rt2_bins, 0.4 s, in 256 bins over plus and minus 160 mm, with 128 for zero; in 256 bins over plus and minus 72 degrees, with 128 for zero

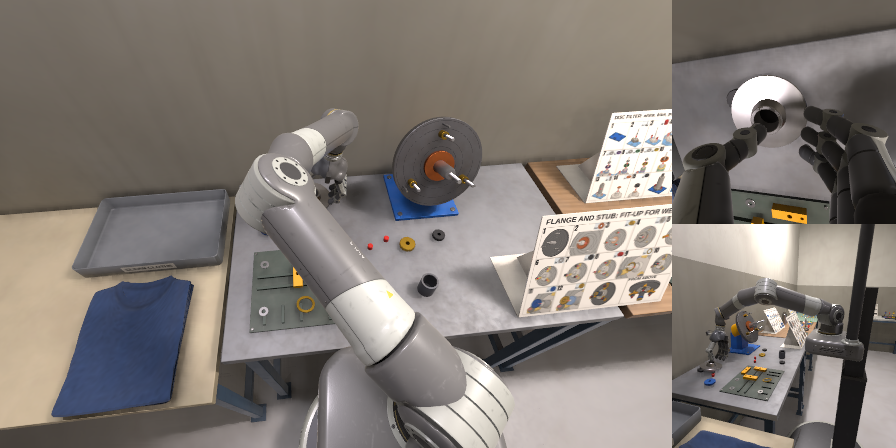R 712 203 925, 8 20 -98, -3 -98 -20, 46, tips 0 -36 176, 30 34 178, 0 33 178, -30 34 178. Base. Head 0 54. Camera 13 157 1694, 59 0 -81, 0 -100 0

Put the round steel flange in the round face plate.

0 131 137 136 118 123 184 178 128 128 128 128 128 128 128 128 128 128 128 128 128 128 128 128 128
